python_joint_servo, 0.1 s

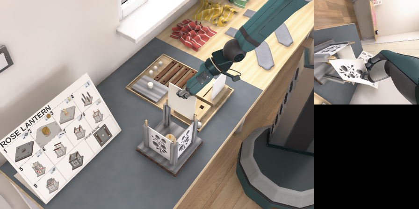R joints 60 44 96 -11 -49, 380 -596 292, -22 -55 -81, 92 -39 2, 1, tips 15 39 125, 24 55 126, 7 55 125. Torso joints 780. Base. Camera 1176 -466 1197, -61 -18 -77, -27 96 -1
arm.servo_j([1.055, 0.773, 1.682, -0.197, -0.862])
arm.gripper.move(0.001)
arm.move_thumb(0.015, 0.039, 0.125)
arm.move_index(0.024, 0.055, 0.126)
arm.move_middle(0.007, 0.055, 0.125)
torso.move(0.780)
base.move(0.000, 0.000, 0.000)

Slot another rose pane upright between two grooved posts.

arm.servo_j([1.055, 0.794, 1.679, -0.215, -0.862])
arm.gripper.move(0.000)
arm.move_thumb(0.015, 0.043, 0.124)
arm.move_index(0.023, 0.052, 0.125)
arm.move_middle(0.006, 0.053, 0.125)
